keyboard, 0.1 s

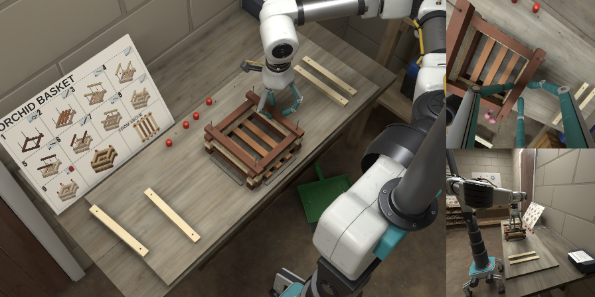R 130 1149 826, 5 100 4, 71 -6 71, 34, tips 0 -22 199, 21 13 200, -21 12 200. Base. Camera 1264, -1 85 52, 100 1 0

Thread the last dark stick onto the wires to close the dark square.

> d5 r8 w5 z9
